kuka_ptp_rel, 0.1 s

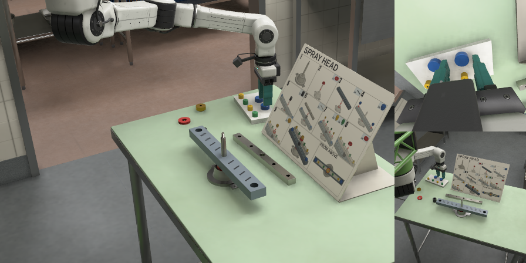R joints -41 77 98 61 -82 -77 -7, 910 64 52, -1 0 -100, -26 -97 0, 46. Torso joints 492. Base. Camera -1 -1540 935, 34 81 -47, 91 -41 -6

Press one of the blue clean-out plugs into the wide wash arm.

PTP_REL {A1 0.04, A2 -0.24, A3 0.08, A4 -0.04, A5 0.17, A6 0.18, A7 -0.06}
